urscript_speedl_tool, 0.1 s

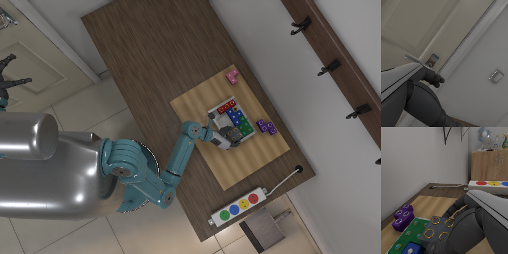R 184 1303 181, 63 67 40, 53 0 -85, 34, tips 15 13 124, 15 79 125, 7 45 63. L -676 1116 419, 78 13 61, 61 7 -79, 96, tips 15 12 123, 21 -106 124, 4 -106 125. Camera 1371, -1 99 16, 100 1 0

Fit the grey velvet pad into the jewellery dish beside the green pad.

speedl(in_tool([-0.012, 0.001, 0.011, 0.00, 0.00, 0.00]), a=5) # right
rq_move(205) # right
set_thumb([0.000, 0.000, 0.000]) # right
set_index([0.000, 0.000, 0.000]) # right
set_middle([0.000, 0.000, 0.000]) # right
speedl(in_tool([0.000, 0.000, 0.000, 0.00, 0.00, 0.00]), a=5) # left
rq_move(0) # left
set_thumb([0.000, 0.000, 0.000]) # left
set_index([0.000, 0.000, 0.000]) # left
set_middle([0.000, 0.000, 0.000]) # left
